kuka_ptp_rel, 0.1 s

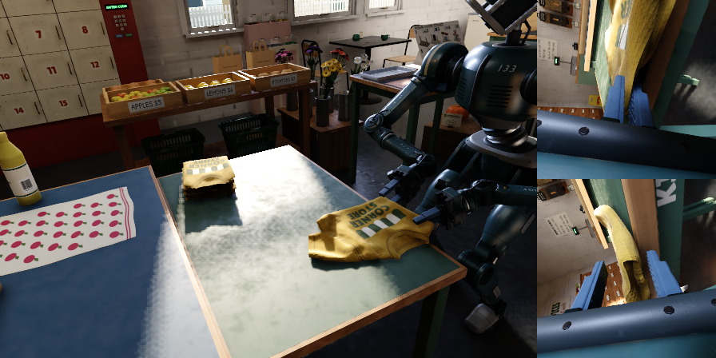R joints 46 17 -89 100 -30 -74 4, 510 27 22, 95 16 -25, -26 1 -97, 50. L joints 31 50 -70 115 -34 -51 3, 515 165 24, 95 -17 -25, -25 1 -97, 7. Torso joints 287. Base. Camera 1198 727 618, -35 -81 -47, -90 43 -7

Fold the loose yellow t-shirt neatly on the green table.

R: PTP_REL {A1 -0.24, A2 0.07, A3 -0.07, A4 0.61, A5 -0.19, A6 -0.52, A7 -0.20}
L: GRIP(4.0)
